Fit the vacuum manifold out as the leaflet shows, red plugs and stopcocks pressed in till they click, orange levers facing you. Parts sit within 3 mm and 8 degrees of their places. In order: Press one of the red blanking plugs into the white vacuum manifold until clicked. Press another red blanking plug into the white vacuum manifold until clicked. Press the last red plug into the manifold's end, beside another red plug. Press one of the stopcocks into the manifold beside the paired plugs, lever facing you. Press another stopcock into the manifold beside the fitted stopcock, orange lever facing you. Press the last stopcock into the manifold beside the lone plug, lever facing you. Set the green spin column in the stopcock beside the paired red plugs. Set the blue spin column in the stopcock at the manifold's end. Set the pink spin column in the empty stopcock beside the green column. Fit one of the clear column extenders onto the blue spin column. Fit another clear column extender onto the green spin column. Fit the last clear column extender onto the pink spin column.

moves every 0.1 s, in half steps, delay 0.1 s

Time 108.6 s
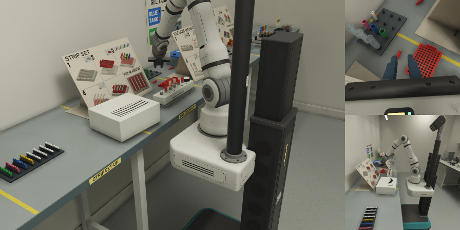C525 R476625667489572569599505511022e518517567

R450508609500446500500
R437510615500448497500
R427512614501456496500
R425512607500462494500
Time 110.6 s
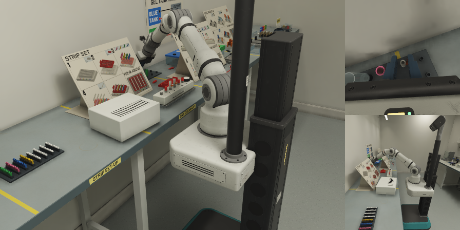C525 R445640715456575549575500567022e506558609

hold
hold
hold
R501500499500500500478
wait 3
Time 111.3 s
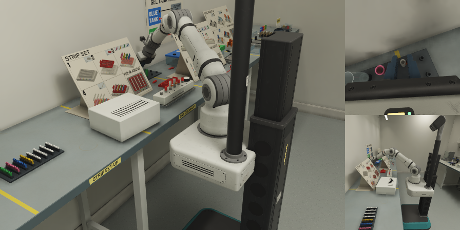C525 R446640715456575549575500567015e506558609

hold
hold
R500496500
R500482500
R501464499
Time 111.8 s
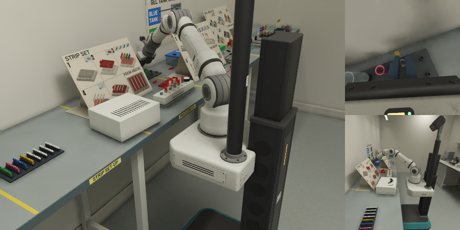C525 R446640715456575549575500567011e506558609

R509452487
R520450469499502501500
R538450440497506503500
R551452414497508503500
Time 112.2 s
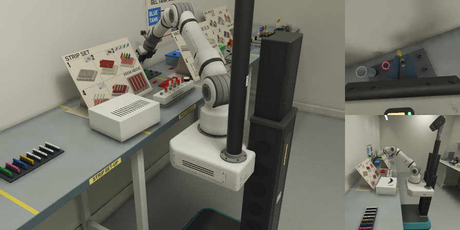C525 R448630711456575549575501566011e508551605

R560460395499512504500
R561472388500518506500
R555484382500526506500
R547488379503532506500
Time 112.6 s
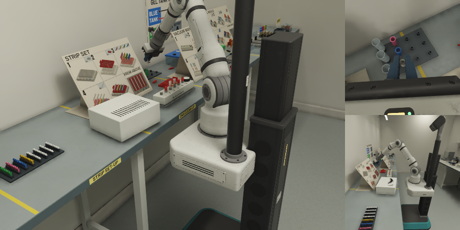C525 R461623689459573554582504557011e516530588

R539494376504540504500
R535500375504548504500
R529504372503554500500
R527506371500558497500
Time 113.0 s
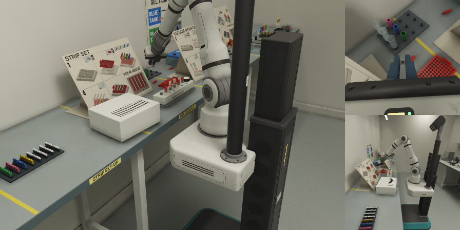C525 R469621663475570567596506529011e519517567

R526506373497558497500
R523506376497558497500
R521504379494560497500
R516502377494560497500
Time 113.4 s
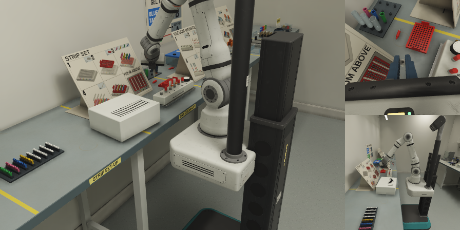C525 R474622635506571570599505487011e518512552

R515502379493560499500
R515500379493560499500
R514500383493558499500
R511500395496552499500
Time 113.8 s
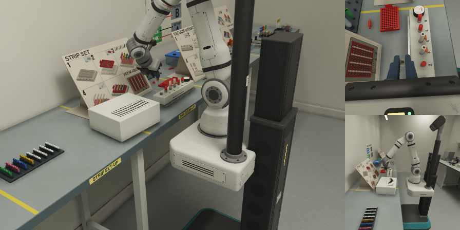C525 R478622609534574558584503446011e515511544

R507500420496540499500
R504500447496526499500
R501500474497514500500
R500500492
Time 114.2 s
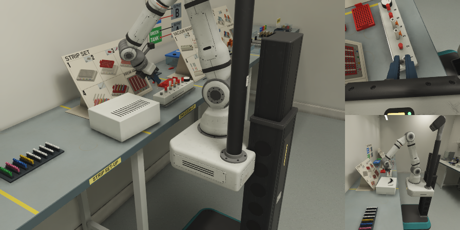C525 R480622594548575545568500427011e513512541

hold
hold
R510504509
R521508519
R522510520
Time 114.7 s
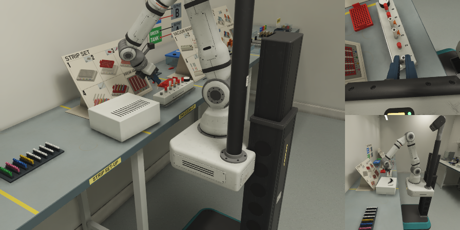C525 R480622594548575545568500426011e513512541

R514510515
R509512508
R506514505
R503516503
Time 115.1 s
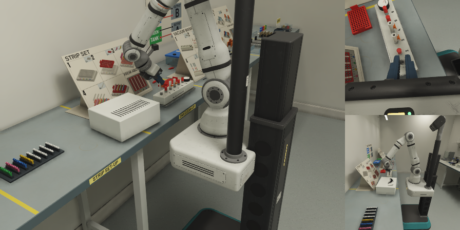C525 R484624598548575545568500426011e513512543

R500516500
R499516499
R500514500
R500510500
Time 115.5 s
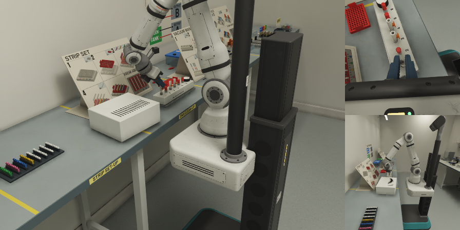C525 R484628598548575545568500426011e510513544

R500506500
hold
hold
R500500500
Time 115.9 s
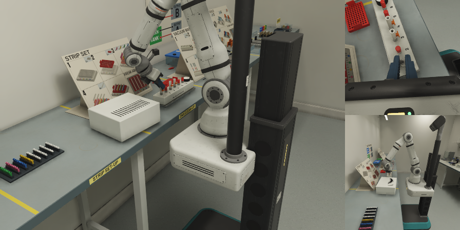C525 R484629598548575545568500426011e509513545

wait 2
R500504500
R500510500
R500516500
R500520500
R500524500
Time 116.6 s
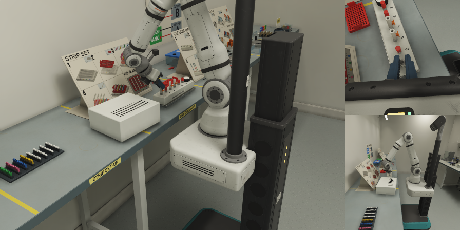C525 R484630598549574546568501426011e508514545

R500528500
R500528500
hold
R500520500
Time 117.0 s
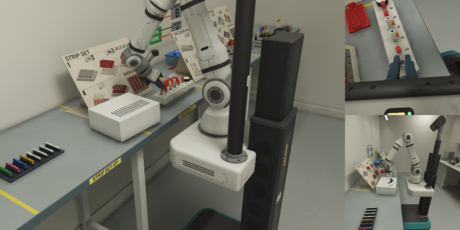C525 R484630598549574546568501426011e508514545

R500514500
R500506500
R500500500
hold
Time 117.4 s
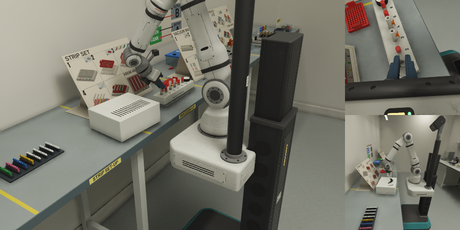C525 R484630598549575545567500426011e508514545

hold
R499498499500500500511
hold
hold
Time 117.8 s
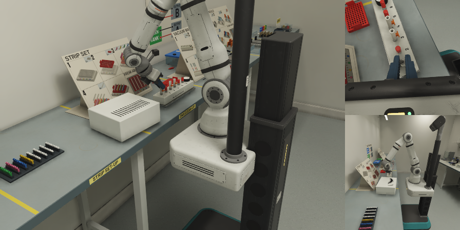C525 R484630598549575545567500426011e509514545

hold
R500498500
R500484500
R501470501
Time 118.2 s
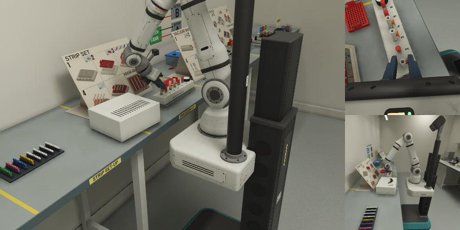C525 R484629598549575545568500426022e509513545

R500468508500496500500
R497476521500488500500
R491488549500474500500
R486498576500460500500
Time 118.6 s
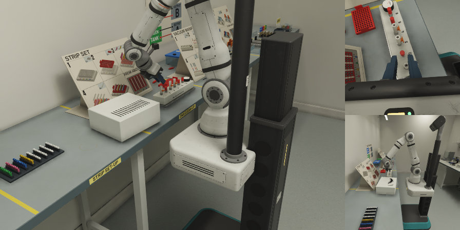C525 R484623601545575548572500431022e514512543

R481504596501450499500
R479506604503446500500
R477506609501442501500
R478506612500440500500
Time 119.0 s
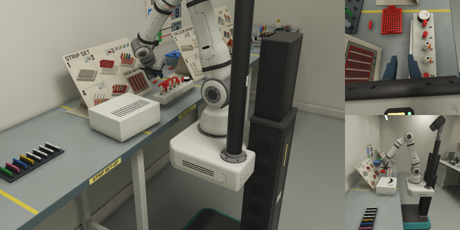C525 R480624622526575561592501461022e515512547

R478506612500442500500
R476506610501442501500
R473506608501442501500
R473506605501440501500
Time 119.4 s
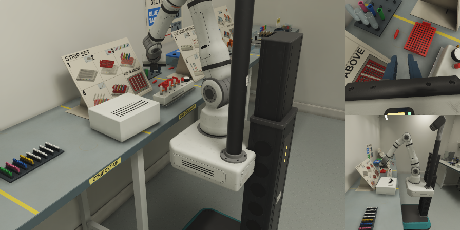C525 R475625646498575566600501502022e517514556

R473506605501440501500
R473506605499442501500
R470506605499442501500
R466504607500442500500
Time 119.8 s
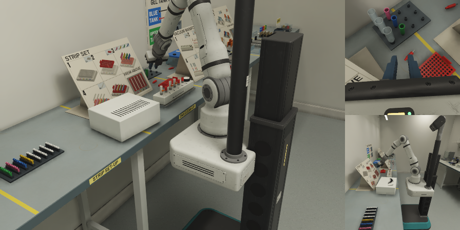C525 R469627669470575560590501543022e518519570

R464506600500446500500
R465510587499452499500
R468512563500464497500
R476510538501476499500
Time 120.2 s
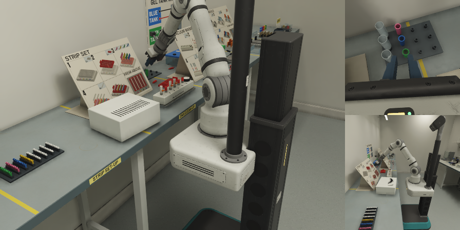C525 R461629688451575544568500573022e518530588

R487504518500488500500
hold
hold
R500500500501500501500
